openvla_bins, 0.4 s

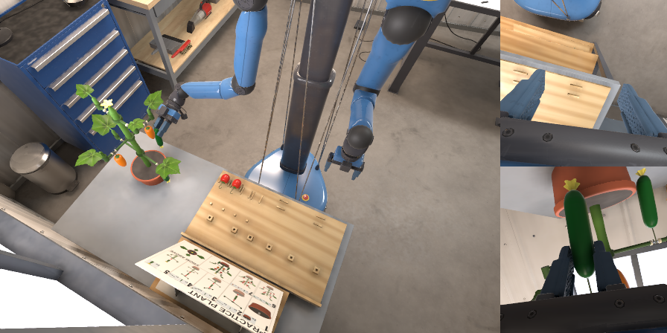R -419 -154 1255, -49 87 -7, 82 43 -36, 28. L 343 18 1054, 1 49 87, 93 31 -19, 94. Base. Camera 1158, -2 -49 -87

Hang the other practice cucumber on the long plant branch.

66 153 144 155 155 162 0 128 128 128 128 128 128 255 128 128 128
